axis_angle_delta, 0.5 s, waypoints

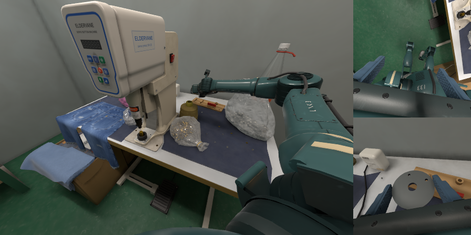R 637 -548 892, 73 -47 -49, -53 -85 1, 83. L 317 156 1237, 0 0 -100, 0 -100 0, 110. Base. Head -32 35. Camera 104 -47 1190, 69 -43 -57, -53 -85 0

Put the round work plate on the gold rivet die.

right position: -9.7 12.6 5.7; rotation: 0.08 -0.14 0.99 0.6; gripper: 7.3
left position: 0.0 0.0 0.0; rotation: -0.14 -0.99 0.00 0.1
base: 0.0 0.0 0.0
